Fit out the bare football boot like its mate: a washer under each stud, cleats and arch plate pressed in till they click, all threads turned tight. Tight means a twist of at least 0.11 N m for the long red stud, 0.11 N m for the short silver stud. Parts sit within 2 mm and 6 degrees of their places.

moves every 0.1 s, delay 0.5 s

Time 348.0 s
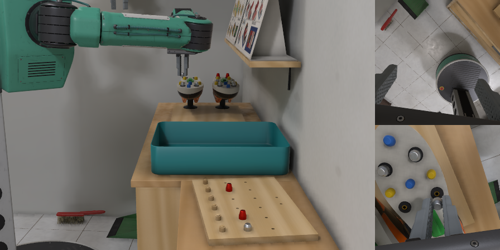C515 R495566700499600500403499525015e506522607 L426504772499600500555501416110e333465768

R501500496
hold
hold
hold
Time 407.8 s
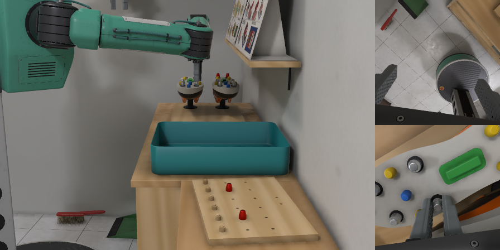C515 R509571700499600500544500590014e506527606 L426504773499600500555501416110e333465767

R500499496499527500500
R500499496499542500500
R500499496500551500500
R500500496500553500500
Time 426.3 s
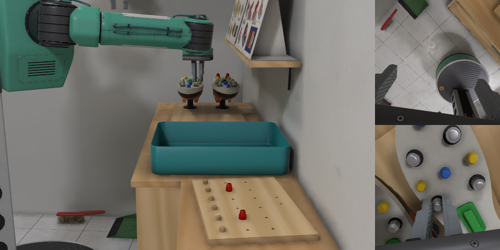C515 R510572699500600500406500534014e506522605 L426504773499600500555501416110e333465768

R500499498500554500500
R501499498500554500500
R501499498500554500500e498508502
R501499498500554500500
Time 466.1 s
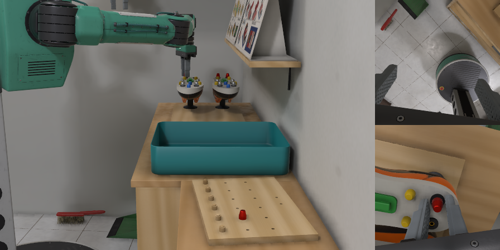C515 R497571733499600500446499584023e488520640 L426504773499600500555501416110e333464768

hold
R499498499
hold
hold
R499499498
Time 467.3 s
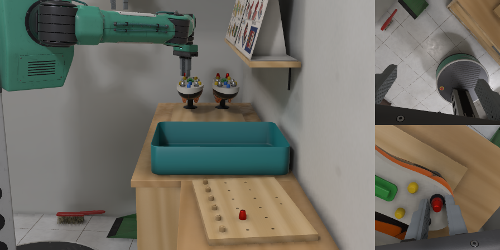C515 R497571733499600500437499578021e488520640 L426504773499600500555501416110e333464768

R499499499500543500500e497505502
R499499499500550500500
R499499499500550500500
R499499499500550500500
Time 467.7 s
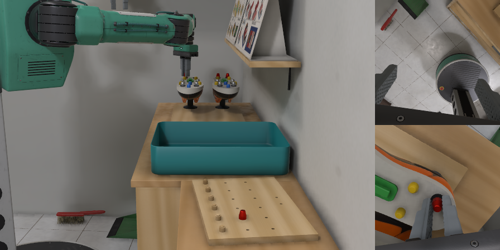C515 R497571733499600500441499581015e488520640 L426504772499600500555501416110e333464768

R499499499500550500500
R499499498500550500500
R499499498501551500500
R499499498500551500500e496508503
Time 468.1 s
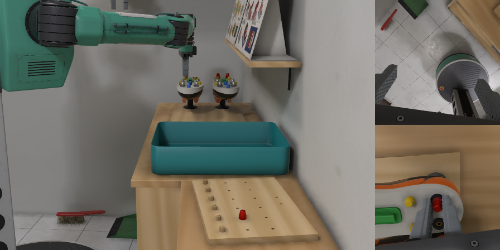C515 R497571733499600500508500600015e488521640 L426504773499600500555501416110e333464768

R499499498500550500500
R499499499501550500500
R499499499500550500500
R499499498500550500500
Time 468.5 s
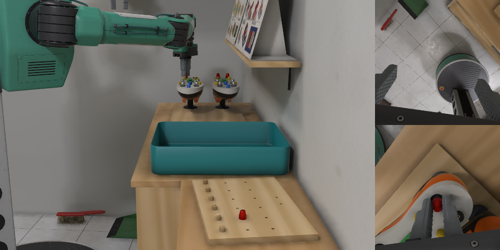C515 R497571734499600501576500566015e488522640 L426504773499600500555501416110e333464768

R499499498500545500500
R499499498500532500500
R499499498500521500500
R499499498500517500500
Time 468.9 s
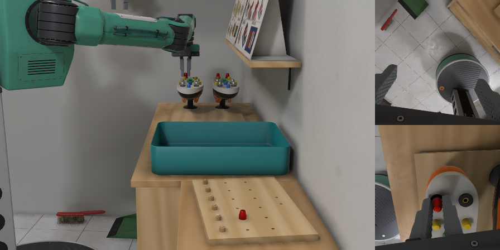C515 R497571734500600500600500495015e487524640 L426504773499600500555501416110e333464768

R499499498500516500500
R499499498500516500500
R499499498500522500500
R499499498500535500500
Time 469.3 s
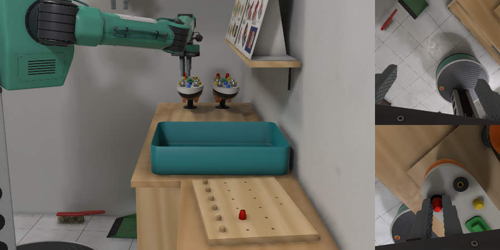C515 R497571734500600500584500445015e487525640 L426504773499600500555501416110e333464768

R499499498500545500500
R499499498500549500500
R499499498500550500500
R499499498500551500500
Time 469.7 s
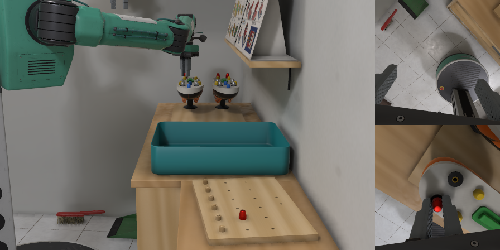C515 R497571734500600500564500424015e487526640 L426504773499600500555501416110e333464768

R499499499500545500500
R499499499500531500500
R499499499500521500500
R499499499500517500500
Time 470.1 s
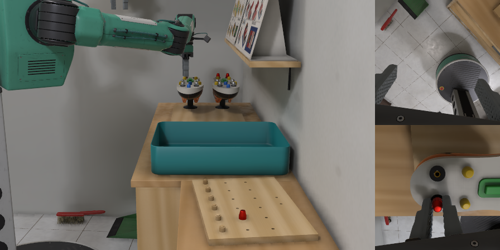C515 R497571733500600500497500400015e487527640 L426504773499600500555501416110e333464768

R499499499500516500500
R499499499500516500500
R499499499500522500500e495506504
R499499499501535500500
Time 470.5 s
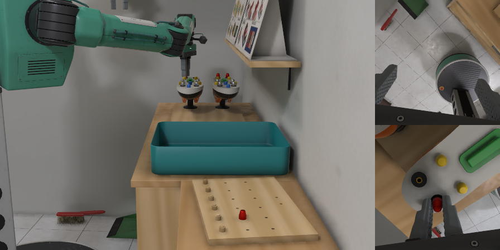C515 R497571733500600500448500415015e486528641 L426504772499600500555501416110e333464768

R499499499501537500500
R499499499500522500500
hold
hold
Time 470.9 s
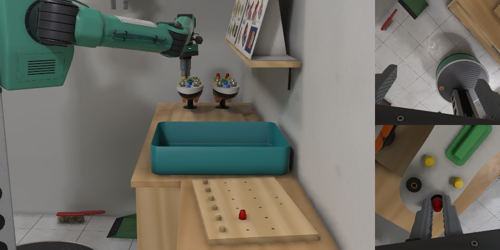C515 R497571733500600500429500429015e486528641 L426504773499600500555501416110e333464768

R499499499501500500510
R499499499501500500508
R499499498500498500500
R500499498500482500500
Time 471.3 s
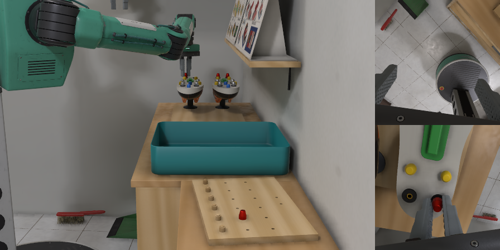C515 R497571733500600499407500463015e485531642 L426504772499600500555501416110e333464768

R500499498500462500500
R500499498500452500500
R500499498500450500500
R500499498500450500500
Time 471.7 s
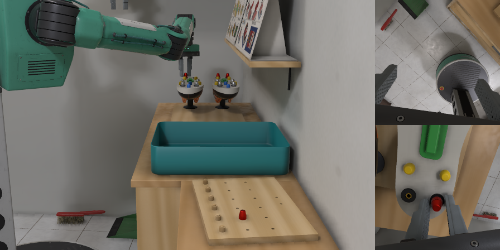C515 R497571734500600500407499463023e485531641 L426504773499600500555501416110e333464768

R500498499501449500500
R500498499501449500500
R499499498500450500500
R499499498500450500500
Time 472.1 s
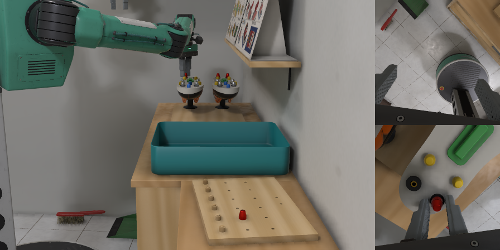C515 R497572733500600500450500413023e486529641 L426504773499600500555501416110e333464768

R499499499500450500500
R500499499500449500500
R500499499500449500500
R499498498501450500500e500499501
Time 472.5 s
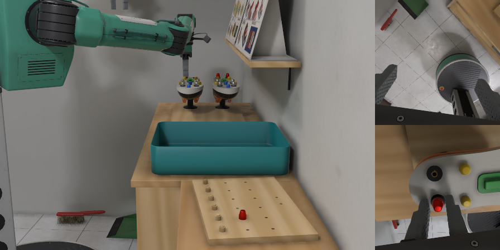C515 R497571734500600500516500401023e487527640 L426504773499600500555501416110e333464768

R499499498501450500500
R500499498500450500500
R500499498500449500500
R499499499500449500500
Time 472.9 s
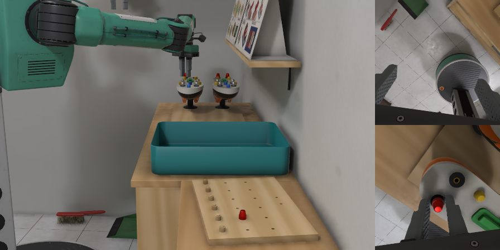C515 R497571734500600500586500449023e487524640 L426504773499600500555501416110e333464768

R500499499500450499500
R500498498500450500500
R499499498500449500500
R500499498500450500500e497503503
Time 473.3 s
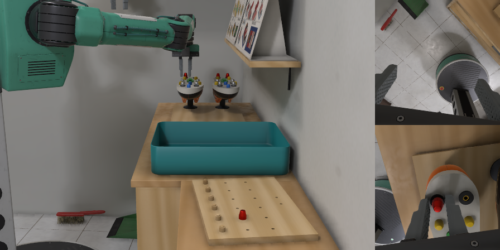C515 R497571734499600500597501524023e488523640 L426504773499600500555501416110e333464768

R500499498500450500500
R499499498500449500500
R499499498500450500500
R500499498500450500500
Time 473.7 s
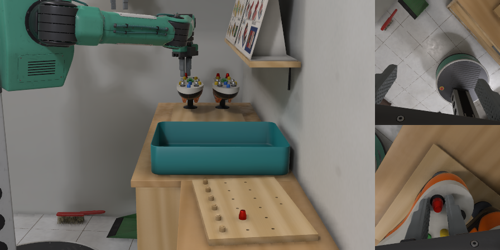C515 R497571734500600500552500585023e488521640 L426504773499600500555501416110e333464768

R500499499500451500500
R500499499500467500500
R499499498500487500500
hold
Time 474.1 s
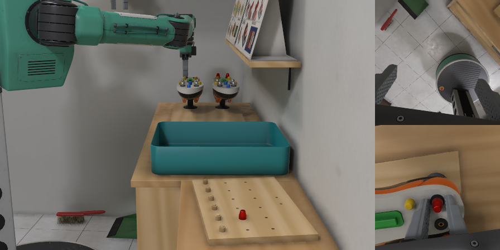C515 R497571733499600500478500598023e488521640 L426504773499600500555501416110e333464768

hold
R500499499500501500477
hold
hold
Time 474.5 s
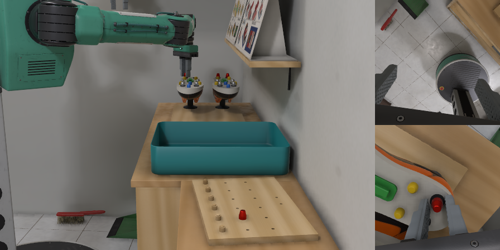C515 R497572734499600500434499575023e488521640 L426504773499600500555501416110e333464768

hold
R499498499500501500500
R499498499500517500500
R499498499500538500500
